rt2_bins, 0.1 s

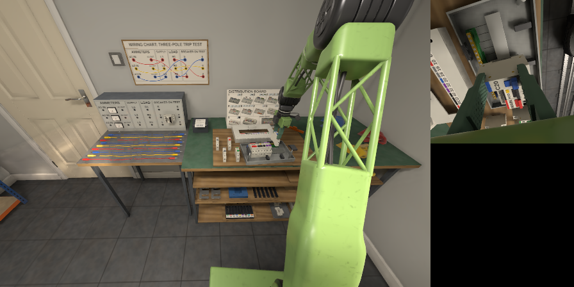R 803 -124 154, 0 1 -100, -99 -15 0, 44. Base. Head 3 38. Camera 26 199 694, 78 4 -62, 6 -100 0

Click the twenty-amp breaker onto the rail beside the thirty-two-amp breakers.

0 128 126 117 128 128 128 183 128 128 128 128 128
